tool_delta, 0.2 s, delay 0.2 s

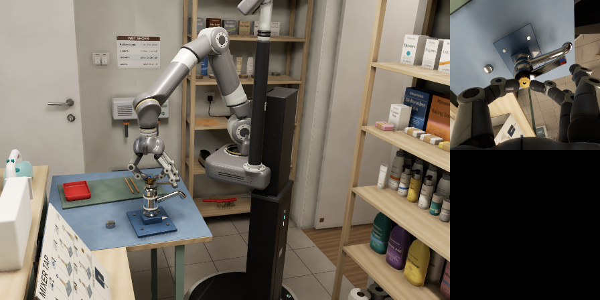R -251 648 1487, 4 100 0, 100 -4 -6, 17, tips 0 -22 158, 30 95 176, 0 18 160, -30 96 176. Base. Camera 834, 2 33 94, 100 -5 0

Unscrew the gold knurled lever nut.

R500499500500500510506t500497500i500500500m500504500r500500500 B500500500
